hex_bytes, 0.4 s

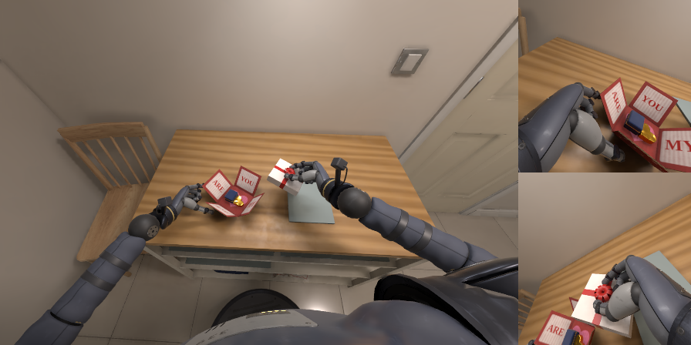R 104 484 387, -84 42 34, 44 16 88, 18, tips 15 24 124, 15 70 125, 7 44 69, -10 41 61, -22 40 55. L -185 596 353, 78 57 26, 32 0 -95, 72, tips 15 12 123, 15 -106 124, 6 -44 74, -10 -40 66, -21 -39 60. Base. Head -12 52. Camera 636, 0 78 62, 100 0 0

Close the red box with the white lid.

8687649947929CE9E7F8480080080080080080080080080080080080080080080080080080080080080040C800800800800800800800800800800800800800800800800800800800800
